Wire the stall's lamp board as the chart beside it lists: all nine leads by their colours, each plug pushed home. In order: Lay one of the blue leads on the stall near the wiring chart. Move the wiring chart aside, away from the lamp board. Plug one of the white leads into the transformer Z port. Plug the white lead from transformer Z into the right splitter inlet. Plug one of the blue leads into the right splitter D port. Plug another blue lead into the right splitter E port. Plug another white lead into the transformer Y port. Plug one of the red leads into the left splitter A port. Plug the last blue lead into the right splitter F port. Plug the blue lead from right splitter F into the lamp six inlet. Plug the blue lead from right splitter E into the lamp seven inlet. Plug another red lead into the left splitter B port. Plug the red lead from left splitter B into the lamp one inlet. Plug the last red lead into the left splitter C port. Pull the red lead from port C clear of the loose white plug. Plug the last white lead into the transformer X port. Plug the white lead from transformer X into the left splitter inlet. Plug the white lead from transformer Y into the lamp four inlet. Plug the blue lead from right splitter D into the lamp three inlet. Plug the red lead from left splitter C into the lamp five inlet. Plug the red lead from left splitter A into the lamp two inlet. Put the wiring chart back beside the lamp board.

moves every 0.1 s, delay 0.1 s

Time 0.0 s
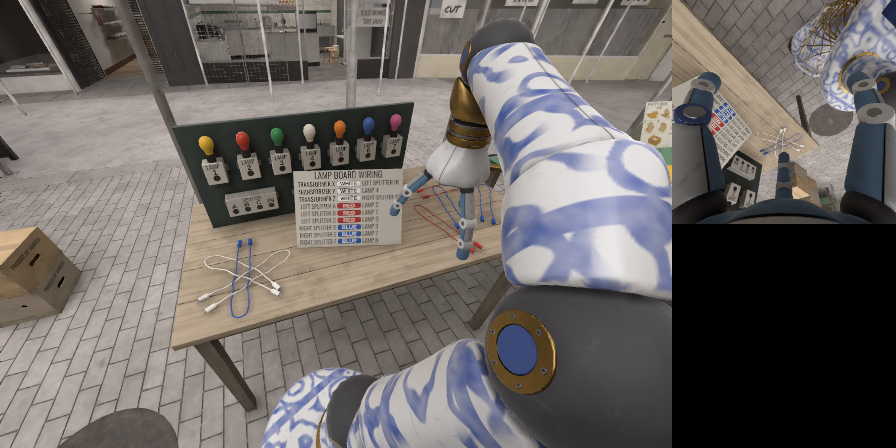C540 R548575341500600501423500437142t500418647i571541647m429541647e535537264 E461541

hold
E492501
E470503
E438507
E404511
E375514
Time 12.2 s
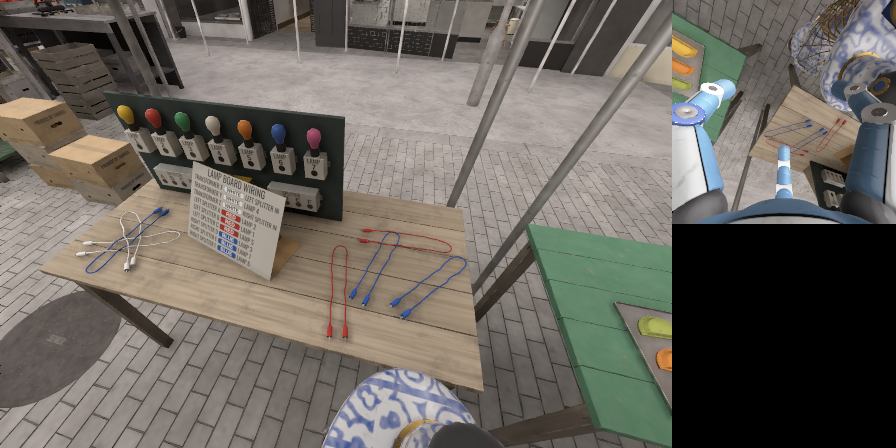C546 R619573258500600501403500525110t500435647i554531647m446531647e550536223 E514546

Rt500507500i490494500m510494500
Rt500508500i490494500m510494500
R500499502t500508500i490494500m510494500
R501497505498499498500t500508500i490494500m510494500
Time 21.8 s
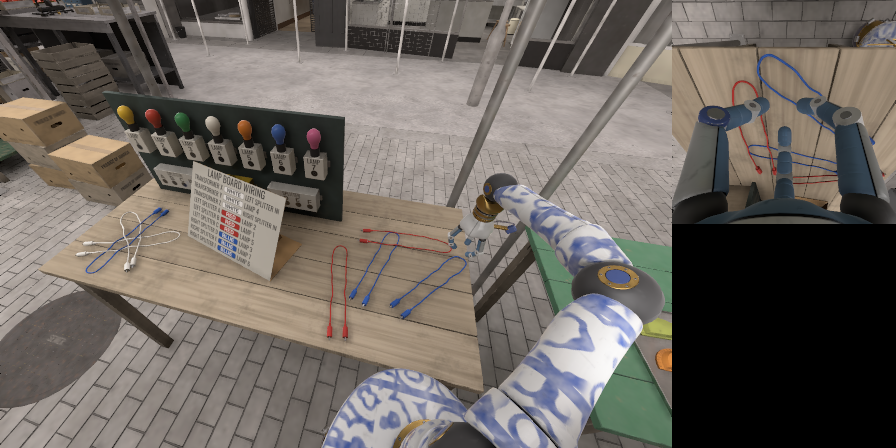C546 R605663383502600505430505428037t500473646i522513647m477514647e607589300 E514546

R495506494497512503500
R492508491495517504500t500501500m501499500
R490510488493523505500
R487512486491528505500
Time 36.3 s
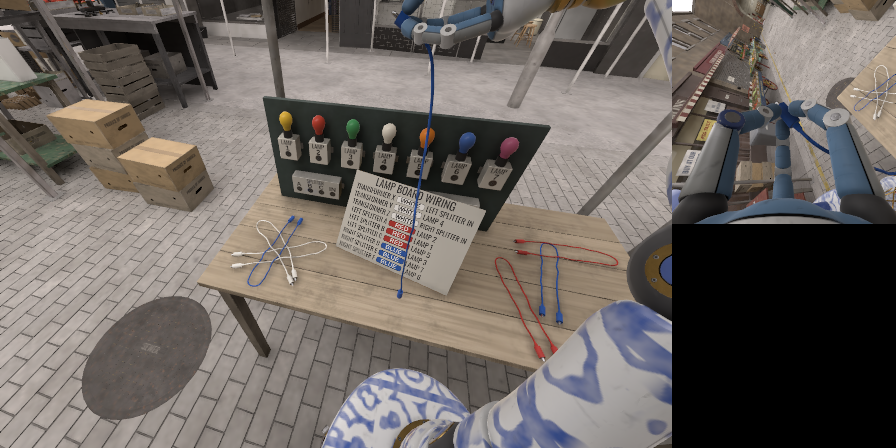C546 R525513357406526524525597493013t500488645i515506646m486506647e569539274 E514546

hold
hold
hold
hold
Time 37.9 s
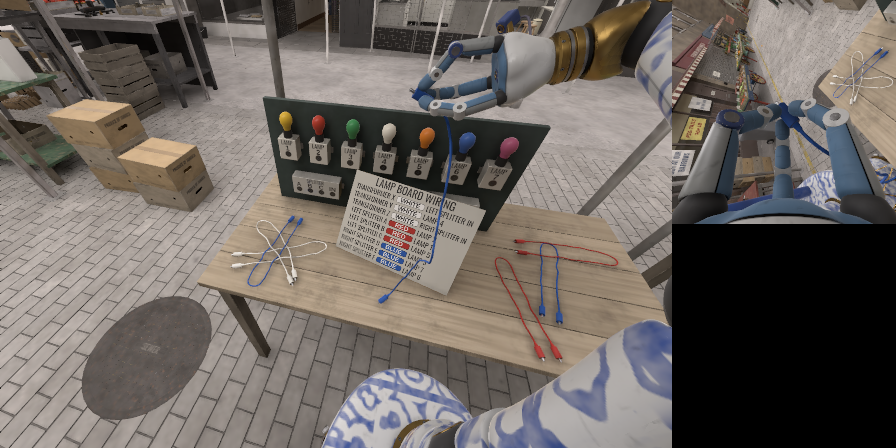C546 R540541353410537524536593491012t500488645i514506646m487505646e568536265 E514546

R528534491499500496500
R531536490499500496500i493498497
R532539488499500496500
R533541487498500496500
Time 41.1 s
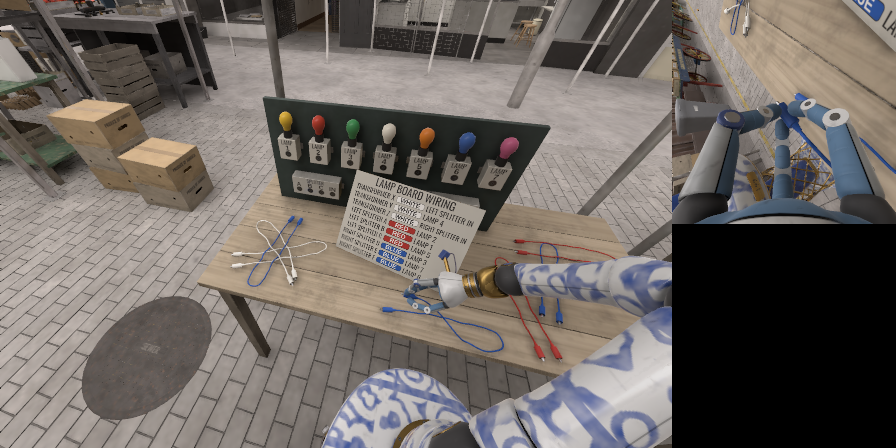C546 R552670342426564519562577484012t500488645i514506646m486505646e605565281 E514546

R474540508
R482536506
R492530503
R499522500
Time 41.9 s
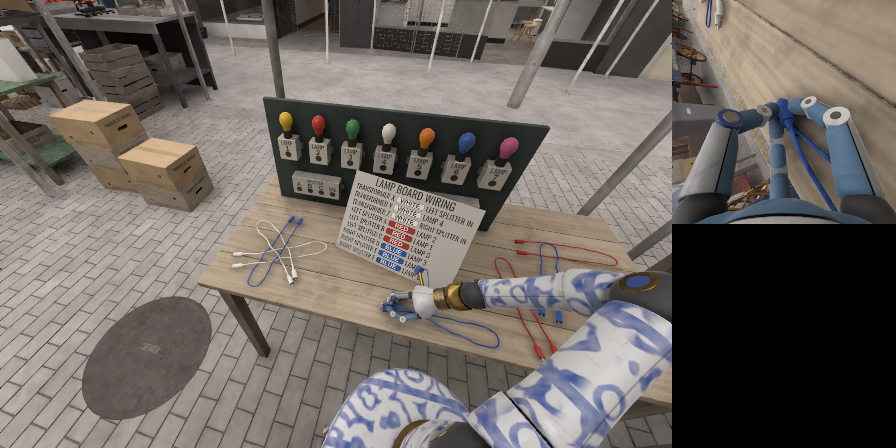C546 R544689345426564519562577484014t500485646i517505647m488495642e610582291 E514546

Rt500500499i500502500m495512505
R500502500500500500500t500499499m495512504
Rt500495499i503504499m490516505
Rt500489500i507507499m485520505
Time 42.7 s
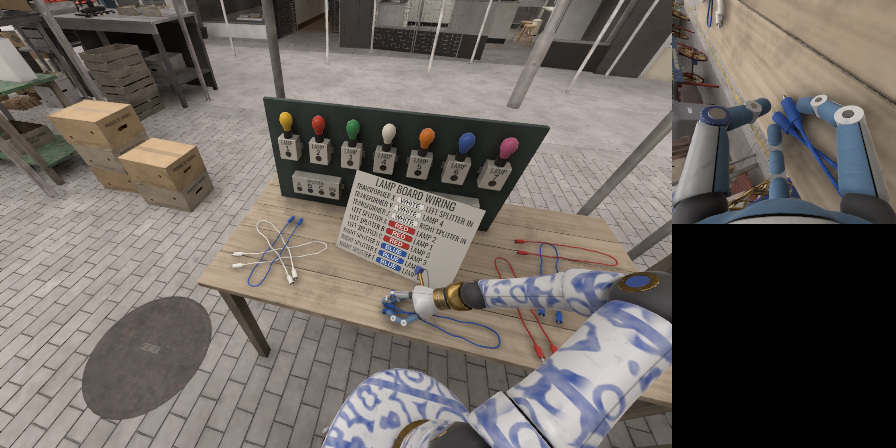C545 R544688344425564519562577484037t500474646i523511646m473509646e610582291 E514546

R508486499m499513503
R515479496i500501501m503507501
R521476495i499499500m506498500
R523475494m506492499
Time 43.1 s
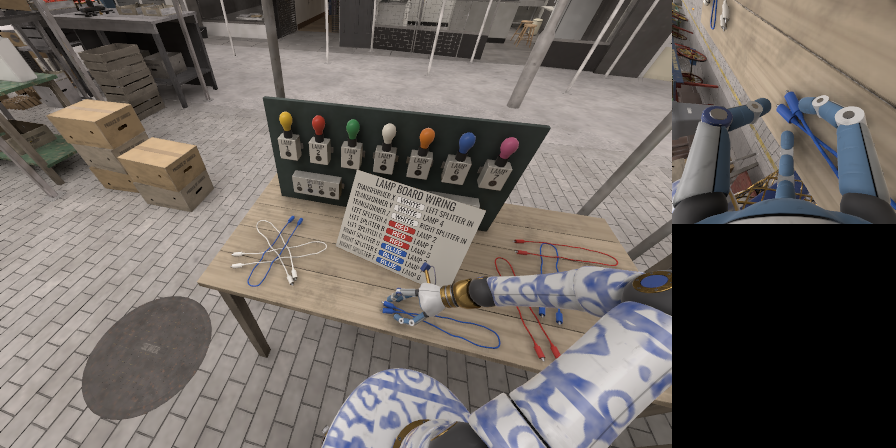C546 R549681343426564519562577484042t500475647i523514647m473522648e608574286 E514546

R521478494m505492499
R513486496m503494499
R505495499m502497499
hold
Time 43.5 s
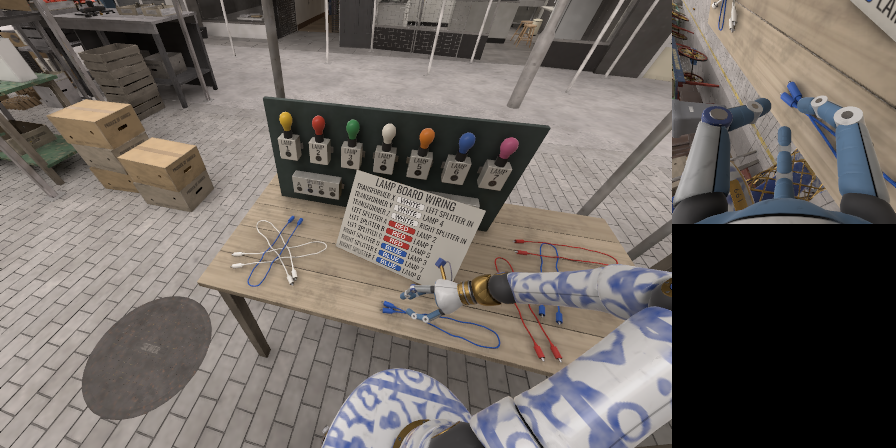C546 R555675341426564519562577484036t500475647i523513646m477514647e607569282 E514546

hold
hold
R500499501501498499500
R500497503505495498500
R499494506510490497500
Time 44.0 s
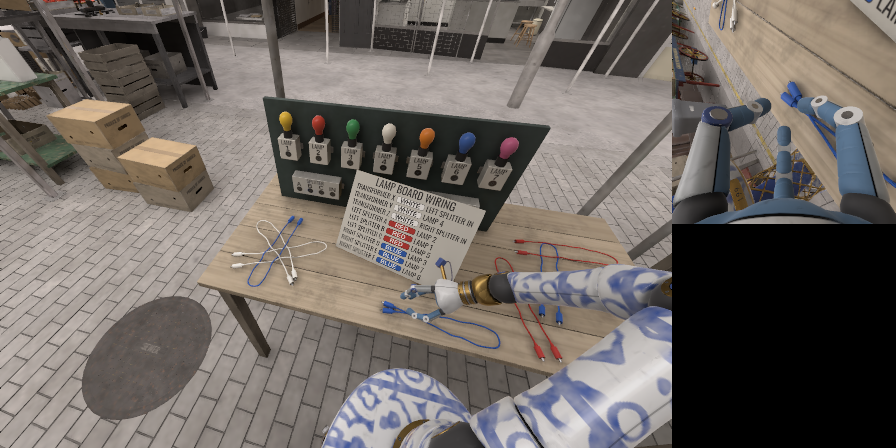C546 R555675342426565519563576486036t500475647i523513646m477513647e607569282 E514546

R499492508515483496500
R498489511519477494500e494498507
R498486513524472493500e491495509
R497482514528466492500e489494510
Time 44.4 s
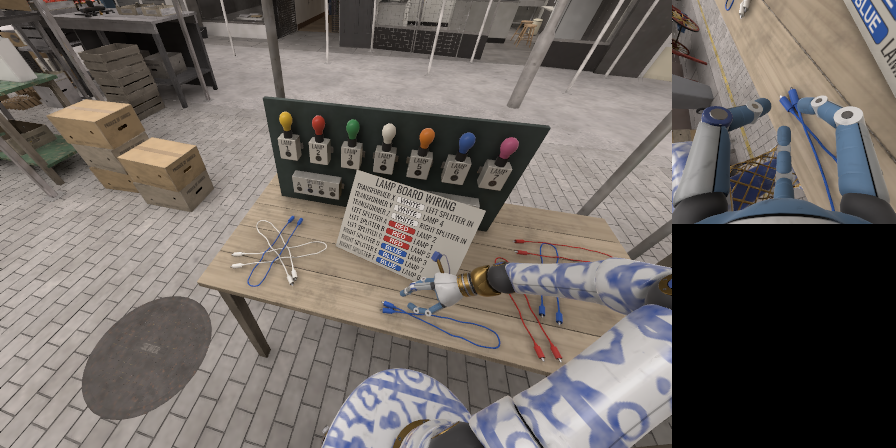C546 R555671345426566514567571521036t500475647i523513646m477513647e605568284 E514546

R497480516531461492500e489494511
R497478518534457491500e487494511
R497476518536452491500e486494511
R497474519537449491500e485493512
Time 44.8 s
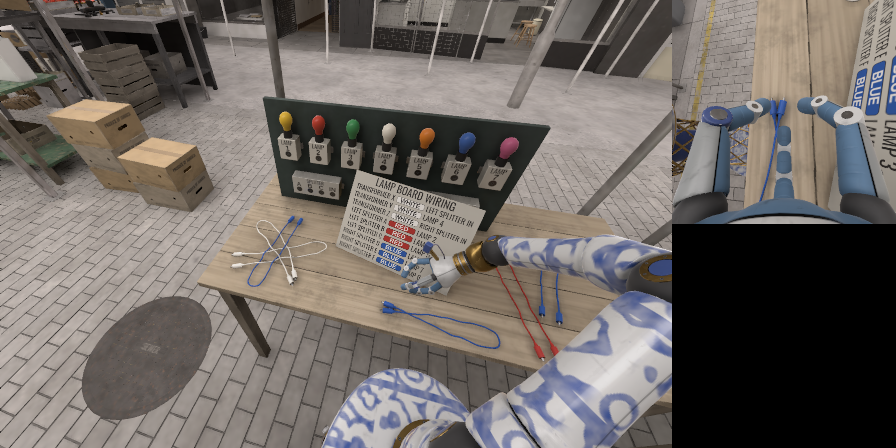C546 R554661353431573501535532588036t500475647i523513646m477513647e599565289 E514546

R498471520538446491500e483492512
R499469520537443491500e482492512
R499467520535441491500e482492511
R499464520533440491500e481492511
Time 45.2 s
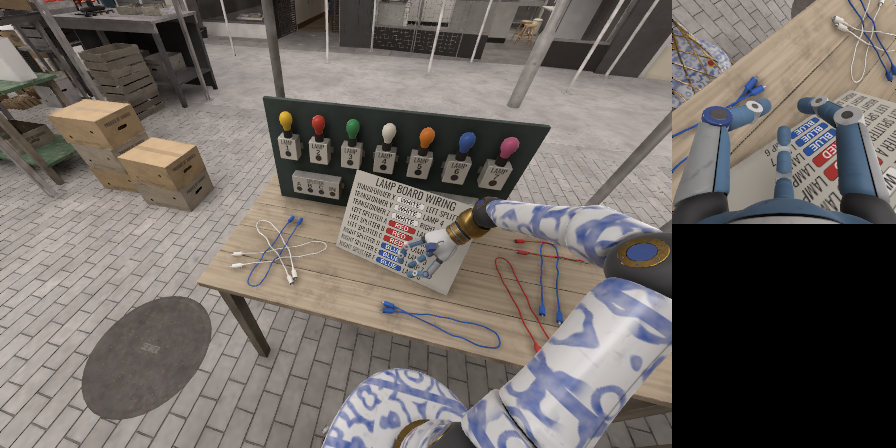C546 R554648361446583491458482589036t500475647i523513646m477513647e592562293 E514546

R500463520531440491500e480492510
R500461519528441491500e480492508
R500460518524443491500e481492508
R500460517521446491500e481492507
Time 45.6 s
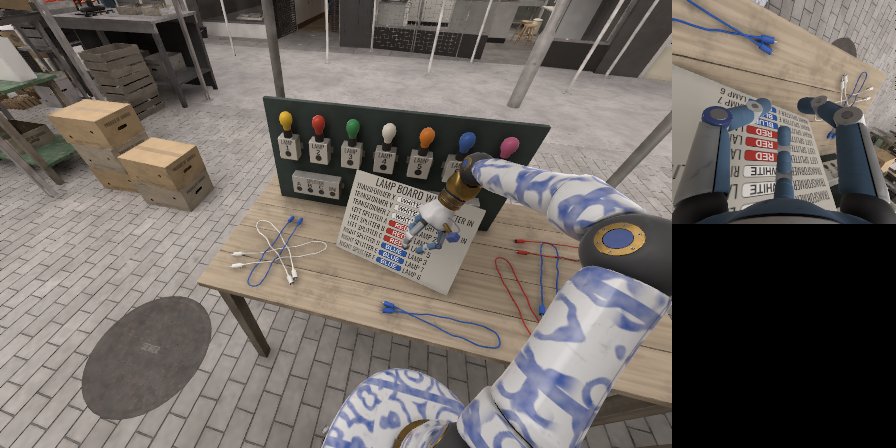C546 R554634368464593489409468526036t500475647i523513646m477513647e585558297 E514546

R500460515518450491500e482492505
R499461512515454491500e483493504
R499463510512458491500
R499466509509462491500
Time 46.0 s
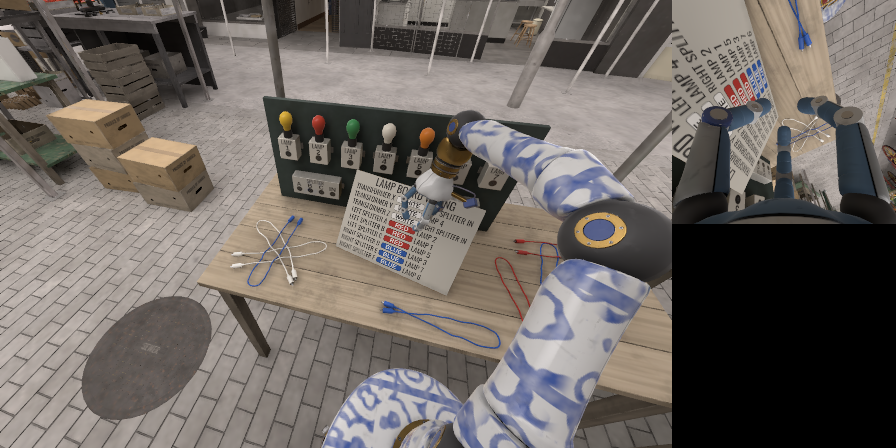C546 R555616375486599494417485447036t500475647i523513646m477513647e578555298 E514546

R499470507507468492500
R499474505505474493500
R499479503504479495500
R500485502503485496500
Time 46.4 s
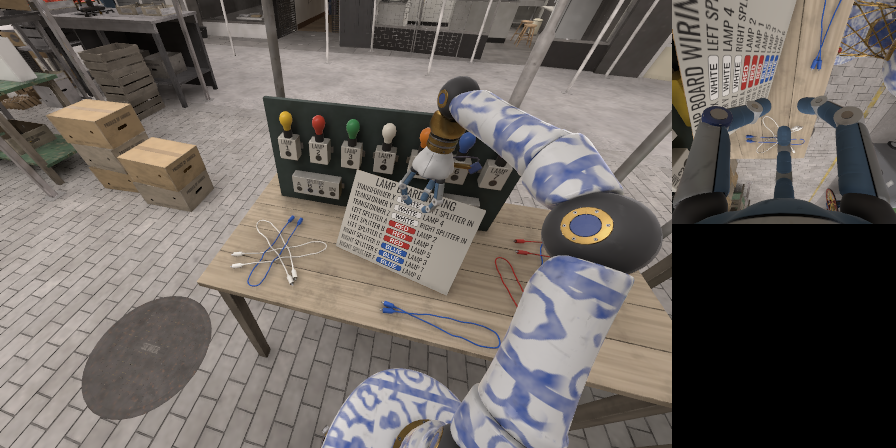C546 R555604377497600499444498417036t500475647i523513646m477513647e573554300 E514546

R500491501501491497500
R500495500501496499500
R500498500500498500500
hold
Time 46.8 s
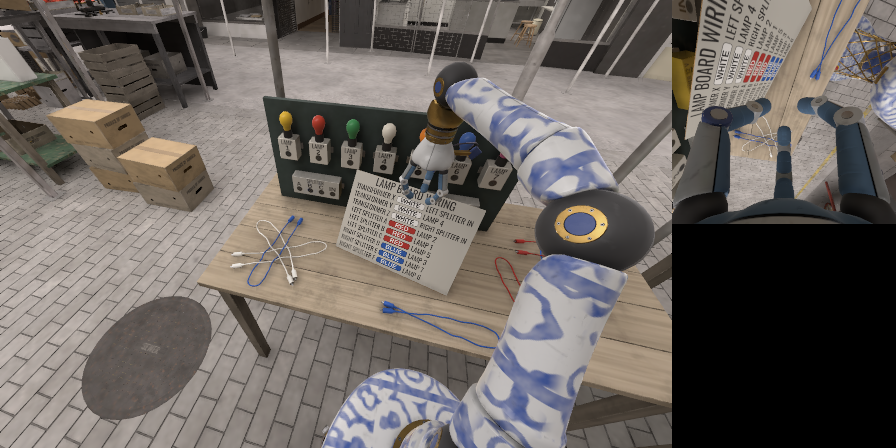C546 R555602377500600500451500413036t500475647i523513646m477513647e573553299 E514546

hold
hold
R500501501
R503502508500501501500
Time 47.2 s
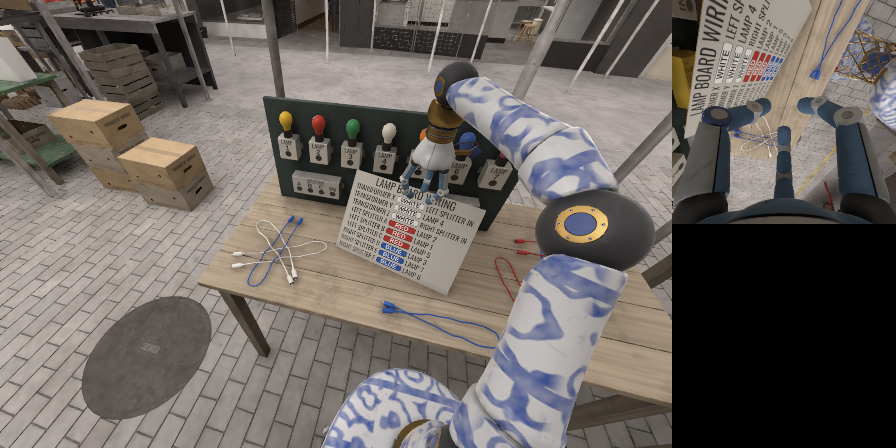C546 R555602378500600500452500413036t500475647i523513646m477513647e572554300 E514546

R507506518500501502500e494511516
R510510527499501502500e489518525
R510513532500501502500e485523531
R509516533500501500500e480528532
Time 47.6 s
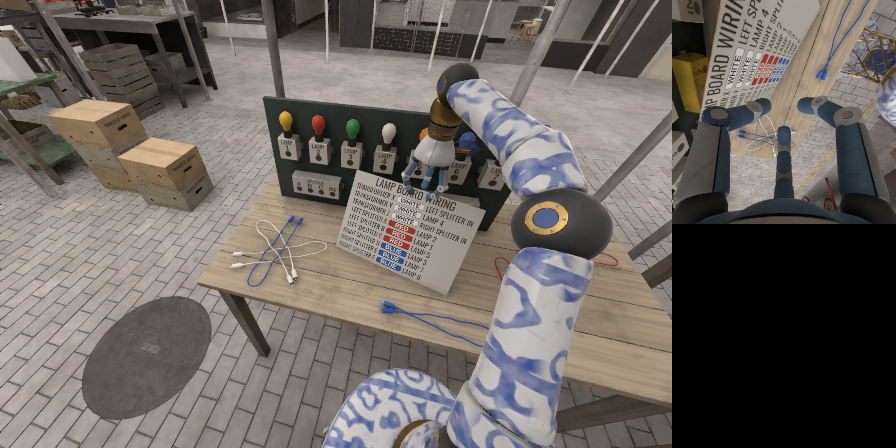C546 R558605387497600499450497413036t500475647i523513646m477513647e569561309 E514546

R506516530501500498500e477528530
R502513524501499497500e478525524
R500508515501499497500e484516515
R500503507e492507507
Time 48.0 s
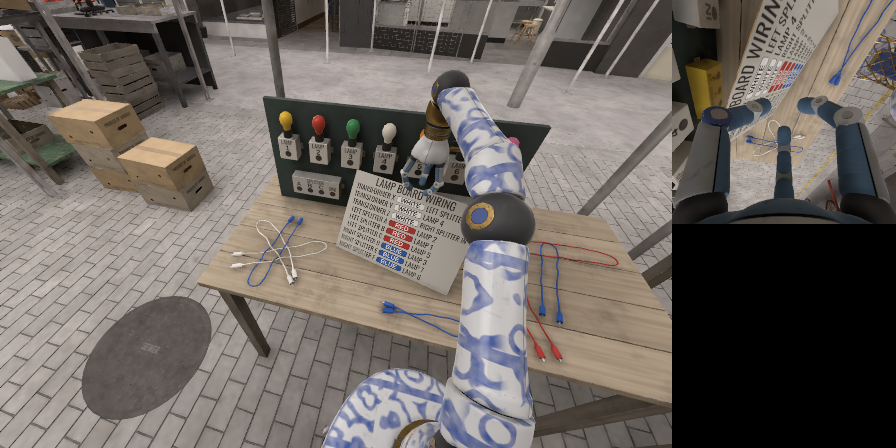C546 R560611397499600499451499413036t500475647i523513646m477513647e560572320 E514546

Re498501501
hold
hold
R500500501 B503500500
B510500500
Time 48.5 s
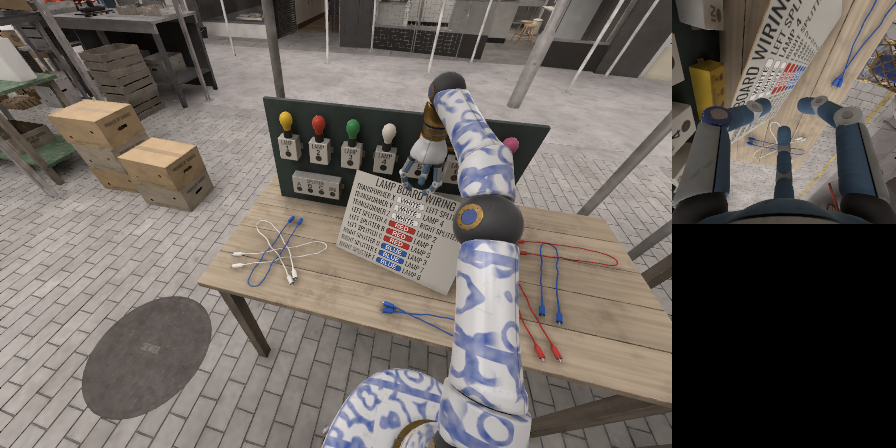C546 R560611398500600500451500413036t500475647i523513646m477513647e559572321 E514546

B519500499
B527500499
B531500499
B530500499
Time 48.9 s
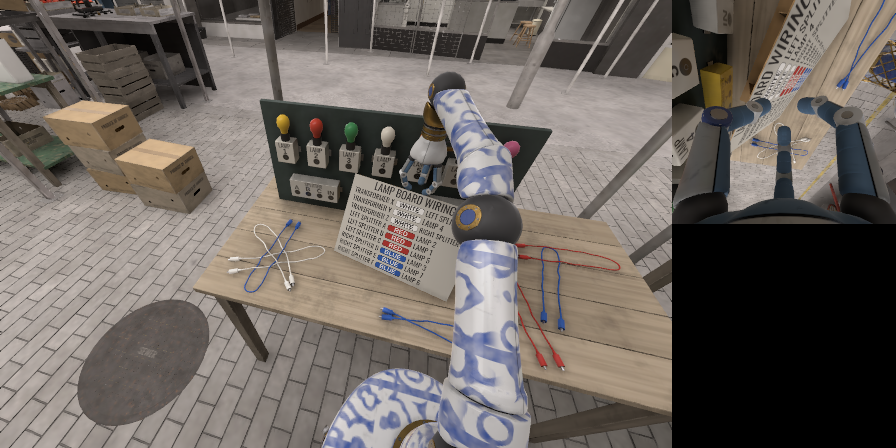C546 R560611398500600500451500413036t500475647i523513646m477513647e560572322 E514546

B524500499
B516500500
hold
hold
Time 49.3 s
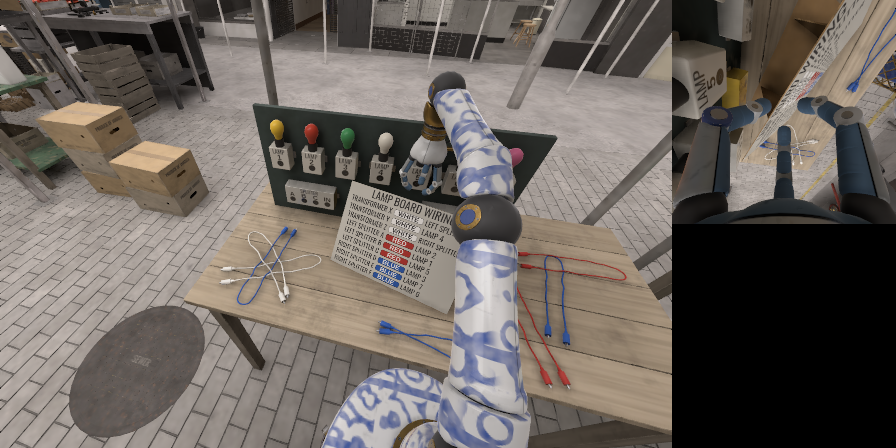C546 R560611398500600500451499413036t500475647i523513646m477513647e559572321 E514546

hold
hold
R500500500
hold
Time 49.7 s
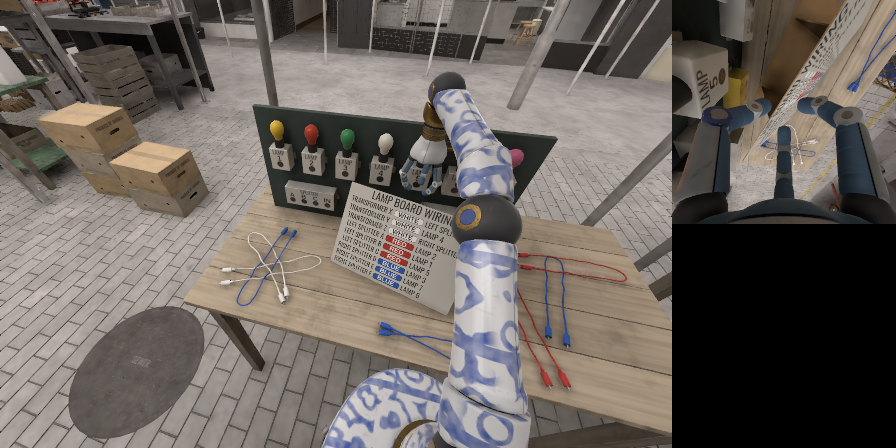C546 R560611398500600500451500413036t500475647i523513646m477513647e559572320 E514546

hold
hold
hold
R500502499
R501507499
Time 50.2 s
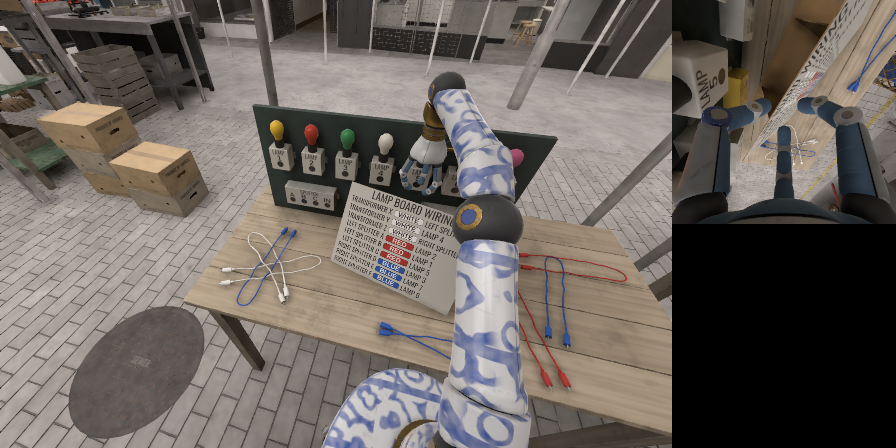C546 R560611398500600500451500413036t500475647i523513646m477513647e560572320 E514546

R502513497500501500500
R501516495
R499514494e514490489
R499507496e510495492
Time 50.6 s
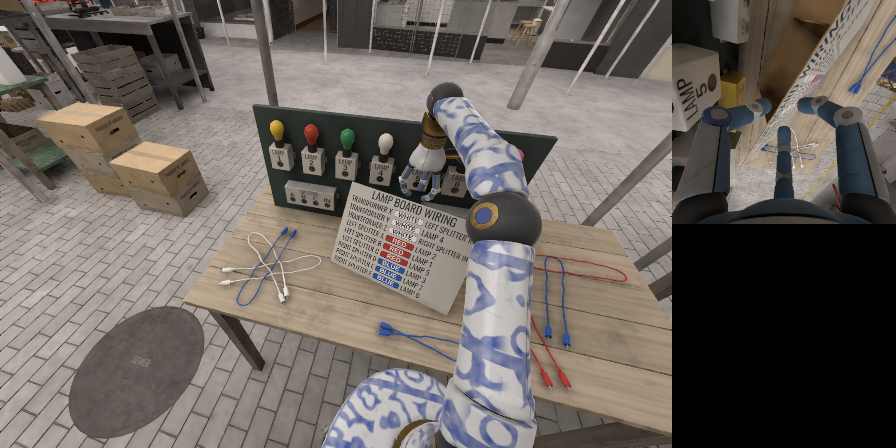C546 R560618396500600499450500413036t500475647i523513646m477513647e564568317 E514546

R500502498
hold
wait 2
R499500498t500494500i504503500m495503500
R497503496500499500500t500488500i509505500m490505500
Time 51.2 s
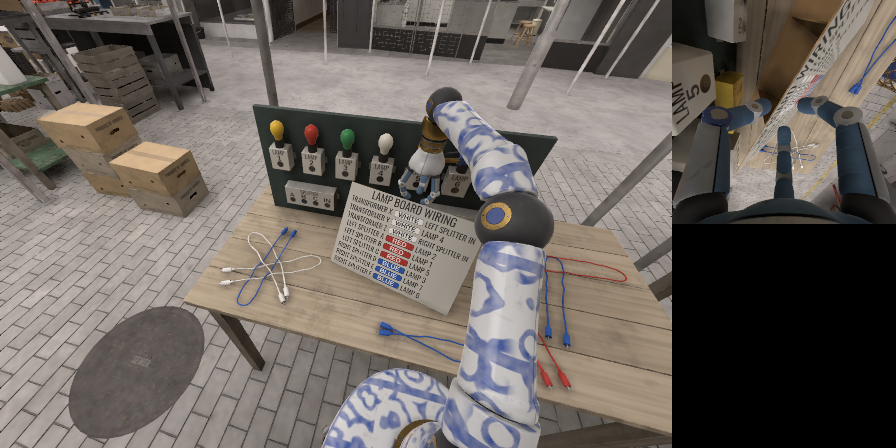C546 R560618396500600500450500413036t500474647i523513646m477513647e565567316 E514546

R497515496t500486500i512507500m488507500
R498528497
R497530495
R496525491
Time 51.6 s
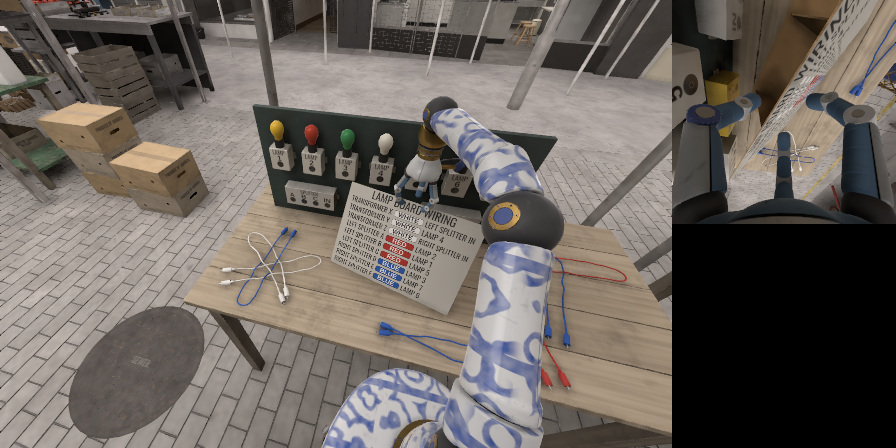C546 R559626394500600499451499413063t500460647i534520647m466520647e568566314 E514546

R494521489501500500500
R495519490
R498512496
R502504502
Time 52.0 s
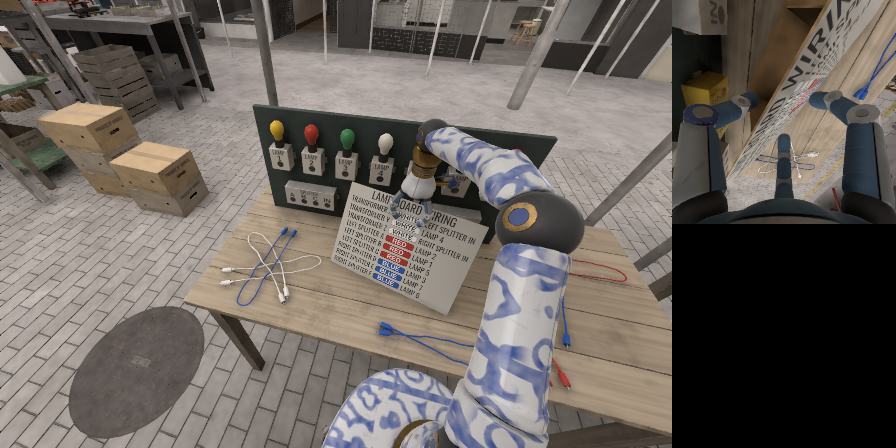C546 R557635390500600500451500413065t500459647i535520647m465520647e570564311 E514546

R502500504
hold
R500500500
Rt500503500i498499500m503498500
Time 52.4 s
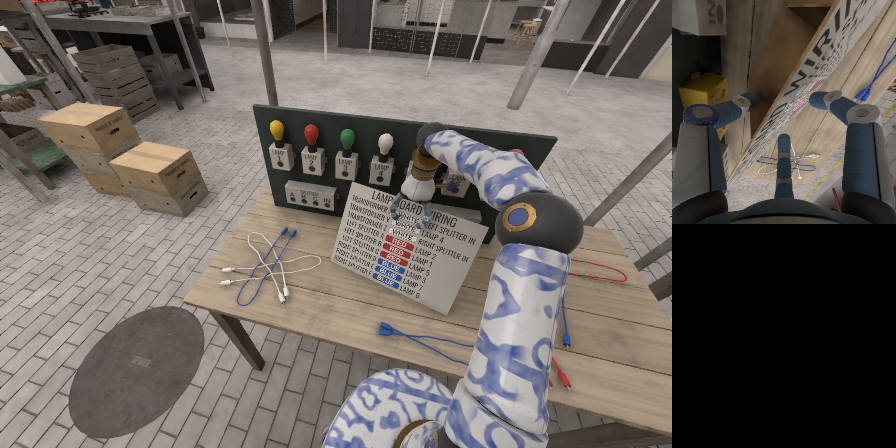C546 R557635391500600500451500413065t500459647i535520647m465520647e570564312 E514546

Rt500508500i493496500m507496500
Rt500512500i490494500m511494500
Rt500512500i490494500m511494500
Rt500512500i490494500m511494500
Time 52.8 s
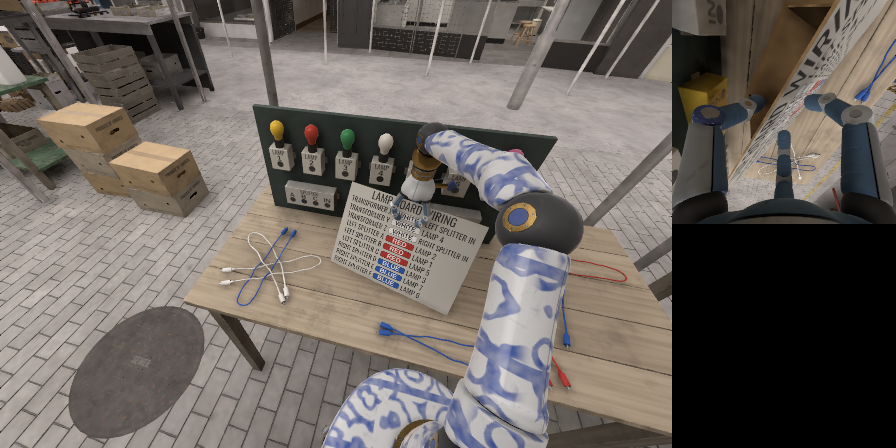C546 R557635391500600500451500413044t500471647i527515647m474515647e570564312 E514546

Ri490494500m509494500
Rt500507497i491495496m510494496
Rt500502500i499499500m502499500
Rt500501500i498499500m502499499
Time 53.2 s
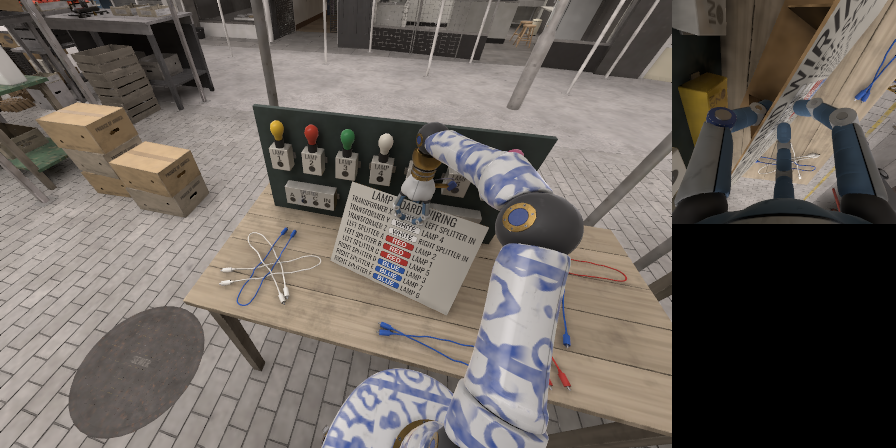C546 R557635391500600500451500413023t500480646i518510645m484509646e570564312 E514546

Rt500510496i487492494m513492493
Rt500501501i500500501m500500501
Rt500503499i496498498m504498499
Rt500510495i488493493m512493493
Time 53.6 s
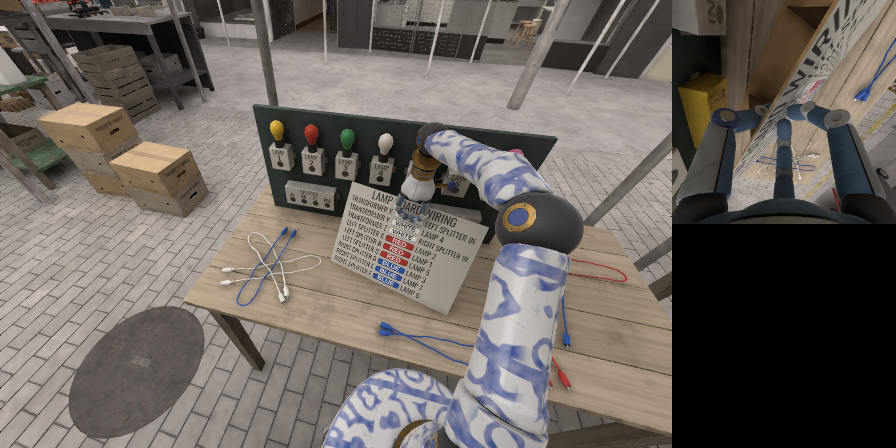C546 R557635391500600500451500413013t500484645i513507644m489507644e570564312 E514546

Rt500523487i474485481m526485480
Rt500522487i474485480m526484479
hold
Rt500522487
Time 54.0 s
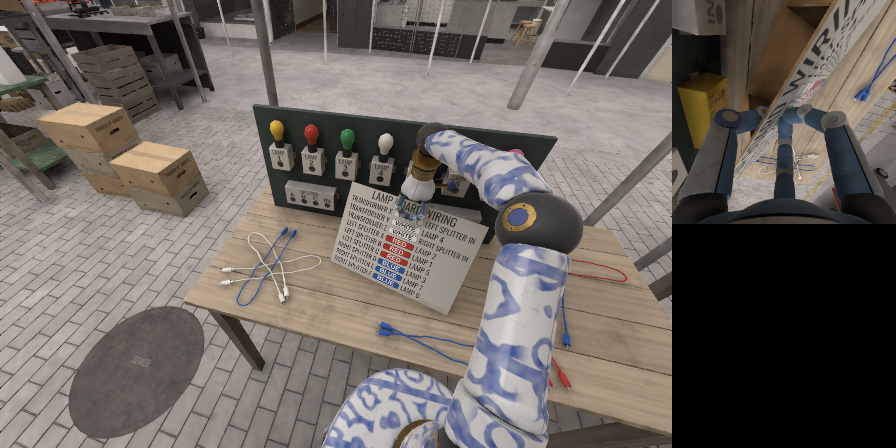C546 R557635391500600500451499413001t500488644i505504641m495504641e570565312 E514546

Ri479487483
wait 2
R492485487
R485471473
R483466469t500522486i478486482m522485481
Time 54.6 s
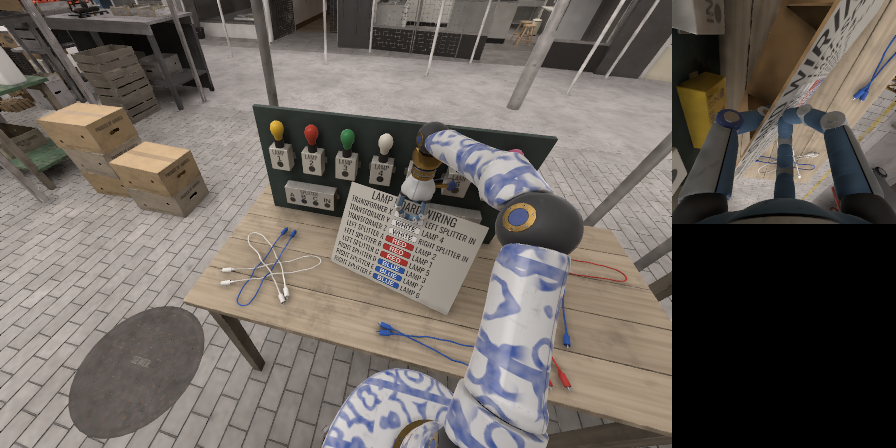C546 R555632388500600499451499413000t500489644i505505641m495505641e569559307 E514546

R485468474m523485480
R487470477
R488472478
R492482485
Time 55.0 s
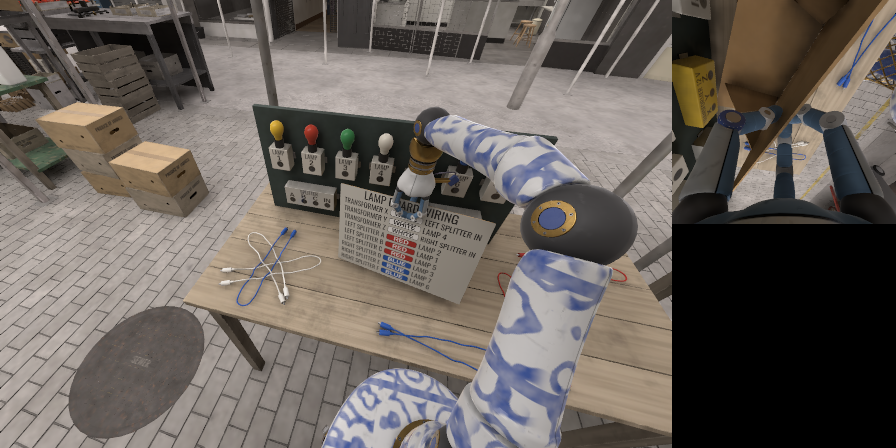C546 R549618376500600500451500413000t500490644i505504641m496504642e567550297 E514546

Rt500521486i477486481
hold
hold
R510494484500507500500m523486480
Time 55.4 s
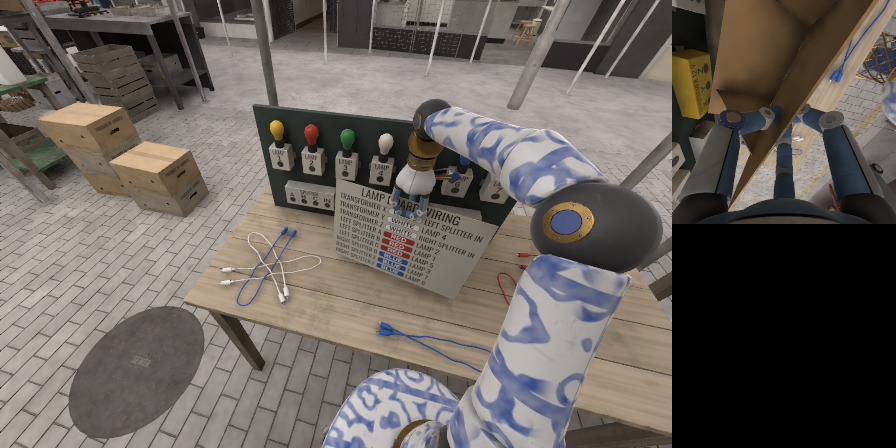C546 R548617375500600500451500413000t500490644i505503641m496503642e566549296 E514546

R520491469500513500500
R526488460500516500500
R525489461500516500500
R525490463500516499500
